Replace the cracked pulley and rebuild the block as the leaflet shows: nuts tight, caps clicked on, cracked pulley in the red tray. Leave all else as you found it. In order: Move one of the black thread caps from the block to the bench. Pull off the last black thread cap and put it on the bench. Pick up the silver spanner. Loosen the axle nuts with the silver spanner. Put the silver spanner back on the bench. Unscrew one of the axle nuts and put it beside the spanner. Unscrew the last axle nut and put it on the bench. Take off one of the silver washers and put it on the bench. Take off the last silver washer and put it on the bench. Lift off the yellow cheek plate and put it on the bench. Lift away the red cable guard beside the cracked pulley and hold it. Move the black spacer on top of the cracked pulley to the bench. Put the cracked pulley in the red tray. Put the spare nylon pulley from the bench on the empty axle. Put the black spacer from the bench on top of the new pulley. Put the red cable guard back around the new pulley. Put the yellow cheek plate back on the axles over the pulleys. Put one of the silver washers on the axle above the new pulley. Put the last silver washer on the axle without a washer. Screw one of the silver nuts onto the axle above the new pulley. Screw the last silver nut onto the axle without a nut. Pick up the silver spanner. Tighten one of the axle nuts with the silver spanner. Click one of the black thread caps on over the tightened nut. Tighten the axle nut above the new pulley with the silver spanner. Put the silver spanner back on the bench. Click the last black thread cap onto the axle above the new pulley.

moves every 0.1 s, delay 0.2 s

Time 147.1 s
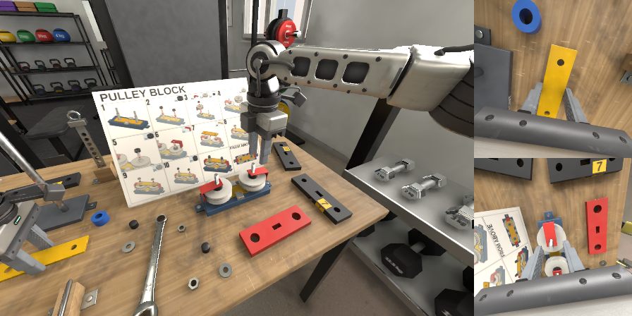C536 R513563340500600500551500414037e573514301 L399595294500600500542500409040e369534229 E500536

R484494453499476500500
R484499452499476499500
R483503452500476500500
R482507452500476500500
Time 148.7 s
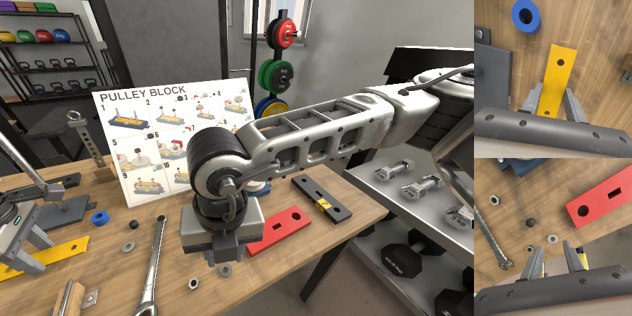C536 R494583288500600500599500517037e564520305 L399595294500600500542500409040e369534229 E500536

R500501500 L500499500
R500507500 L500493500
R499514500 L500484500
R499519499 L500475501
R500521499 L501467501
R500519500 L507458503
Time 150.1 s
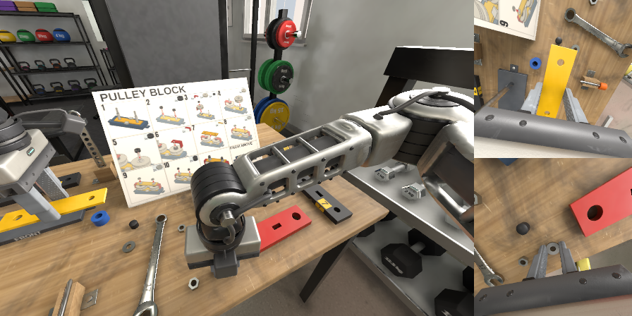C536 R494595288500600500599500517023e562526306 L420564303500600500542500409040e372530254 E500536

L549497521
L549499521
L549500521
L549500521e538493536
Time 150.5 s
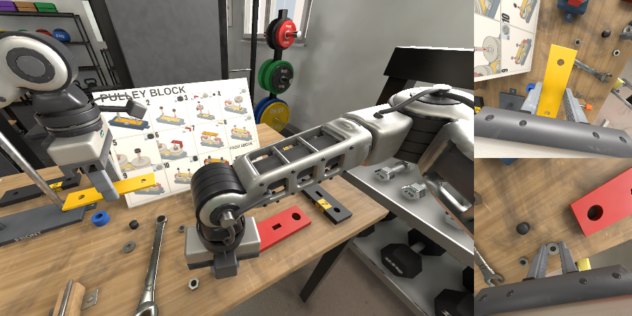C536 R494595288500600500599500517023e562525306 L442562312500600500542500409040e383526276 E500536

L549499521e540491532
L549498522e543492529
L549499522e545495526
L549499522e546495522
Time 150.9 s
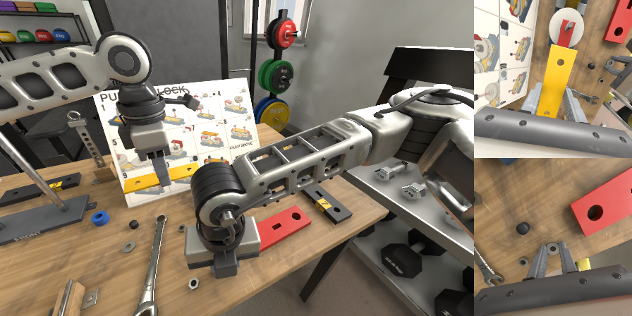C536 R494595288500600500599500517023e562525306 L466562323500600499542499409040e405522295 E500536

L548500521
L545502520
L540506518
L528510513
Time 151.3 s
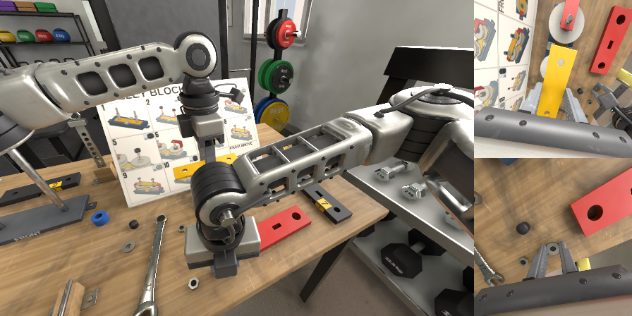C536 R494595288500600500599500517023e562525306 L485562331500600499542499409040e421521302 E500536

L516512508
L506510504
L502507501
L499505500
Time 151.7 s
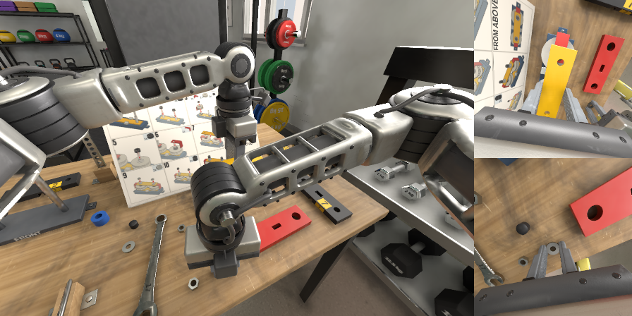C536 R494595288500600500599500517023e562525306 L498566336500600500542500409040e435523305 E500536

L499505500
L500505500
L500505500
hold
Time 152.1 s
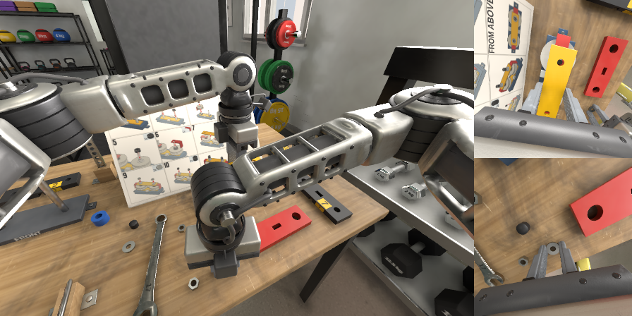C536 R494595288500600500599500517023e562525306 L499569337500600500542500409040e435524305 E500536

hold
hold
hold
L500506500
L500513500
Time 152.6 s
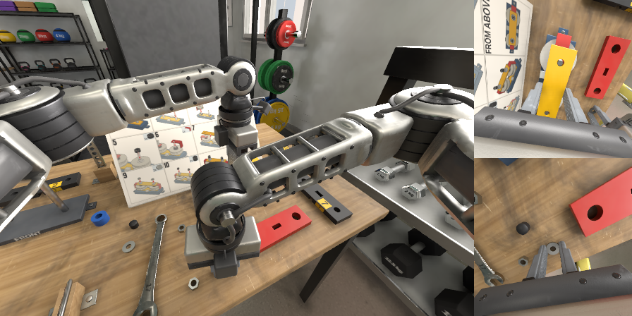C536 R494595288500600500599500517023e562525306 L499571337500600500542500409040e434525306 E500536

L500515500
L500512500
L500507500
L500503500500500500514
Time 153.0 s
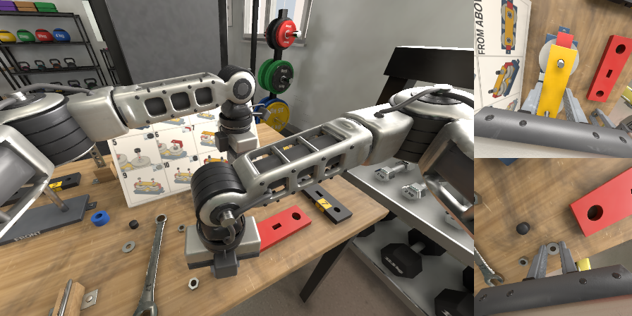C536 R494595288500600500599500517023e562525306 L499575337500600500542500409040e434527306 E500536

hold
hold
hold
L500497500e501496500
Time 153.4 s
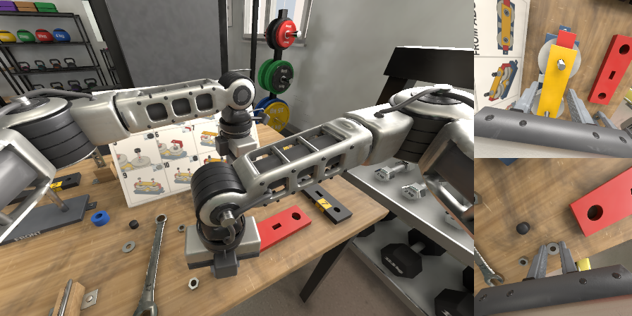C536 R494595288500600500599500517023e562525306 L499577337500600500542500409054e434528306 E500536

L500483500e501488499
R500498500 L497468498500498500484e499483498
R500492500 L485467490500490500500e484483495
R500485501 L471476481500481500500
R500476501 L461487476500476500500
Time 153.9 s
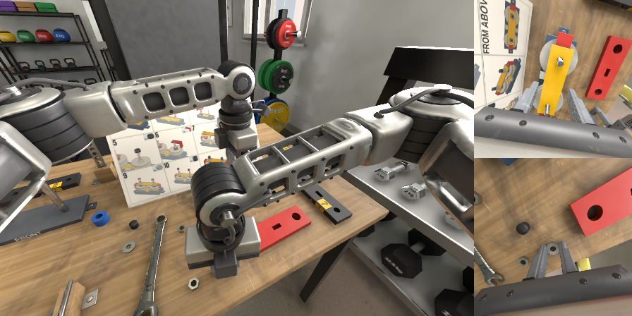C536 R494595288500600500599500517023e562525306 L498570336500600500543500410049e434524305 E500536

R500468501500499500500 L457495473500475500500
R501460505500496500500 L456499472499475500500
R503455511500493500500 L456501472499476500500e454500477
R507459523500492500500 L456503472499476500500
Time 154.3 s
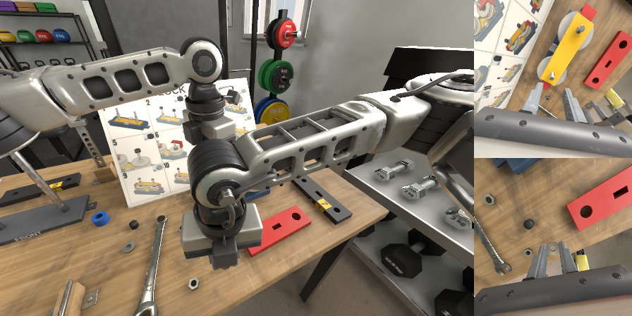C536 R494585288500600500598500517023e564520305 L483563327500600501570500428038e417521301 E500536

R510466533500491499500 L456504472499475500500
R513476542500491499500 L457507472499475500500
R514484546500491500500 L457511472499476500500
R515491548500491500500 L459518474499476500500
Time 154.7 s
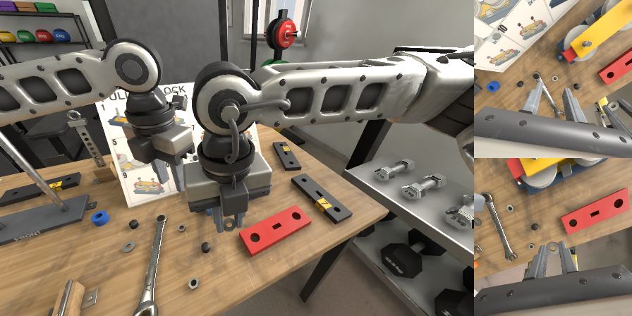C536 R497567298500600500596500529023e569514302 L464564315501600500591500458038e397522290 E500536

R515495549500491500500 L462524476499476501500
R515499549501491500500e502501500 L471528481500478501500
R515501548501491499500e499502501 L481530488500481500500
R514503545501492499500e496504502 L490526494499486500500
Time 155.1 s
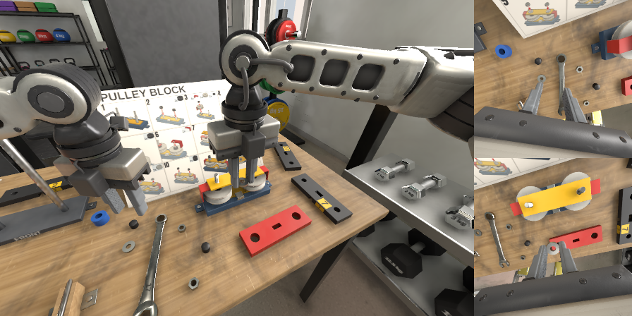C536 R503562318500600499591501542023e573516302 L446571304500600500600500494038e382527273 E500536

R511508540501492500500 L495519498499491500500
R508512528501494500500 L499510499500495500500
R504513516501496500500
R502511507
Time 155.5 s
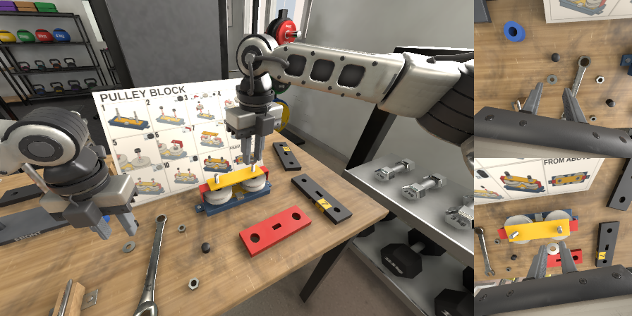C536 R509563338500600499585500553023e571518303 L441582300500600500599500516038e377532266 E500536

R500508502500499500500
R500506500
R500506500
R500506500
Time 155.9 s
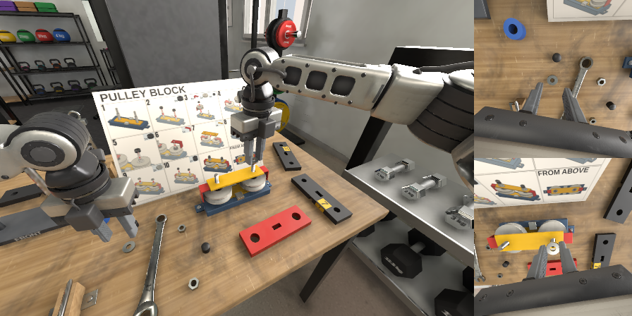C536 R510568342500600500583500556023e571521303 L441583300500600500598500517038e377532266 E500536

R500505500
R500503499
hold
hold
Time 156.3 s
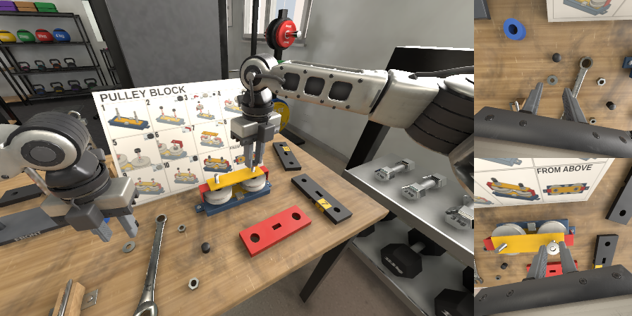C536 R511570342500600500583500556023e571521304 L441583300500600500598500517038e377532266 E500536

hold
R500510500 L499507500
R500518500 L498515500
R500514500 L499520500
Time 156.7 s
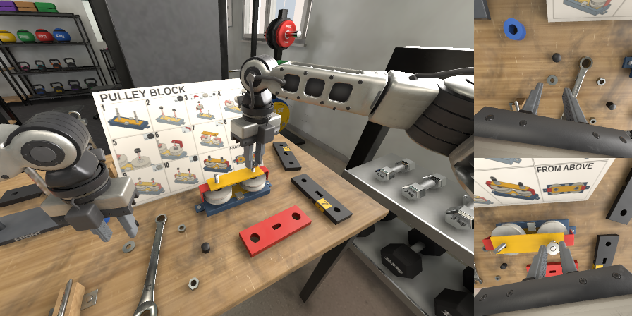C536 R511571342500600500583500556023e571522304 L441583300500600500599500517038e377532266 E500536

R500505500500500500515 L500521500
L500519500
L500515500
L500508500
